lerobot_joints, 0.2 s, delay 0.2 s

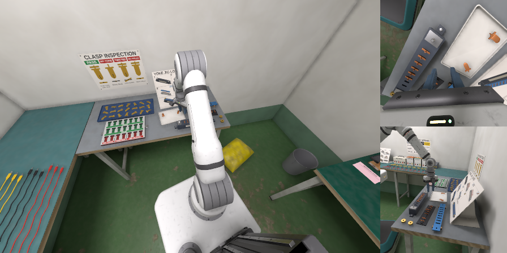R joints 12 45 92 -6 40 54, 644 -141 101, 4 -8 -100, 88 48 -1, 34. Torso joints 540. Camera -7 116 766, 57 -28 -77, -44 -90 0
{"j1.pos": 12.0, "j2.pos": 44.6, "j3.pos": 92.3, "j4.pos": -6.3, "j5.pos": 40.1, "j6.pos": 53.9, "grip.pos": 31, "t1.pos": 540.0}

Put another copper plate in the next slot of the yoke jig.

{"j1.pos": 5.2, "j2.pos": 47.9, "j3.pos": 85.9, "j4.pos": -7.0, "j5.pos": 39.3, "j6.pos": 36.6, "grip.pos": 31, "t1.pos": 540.0}
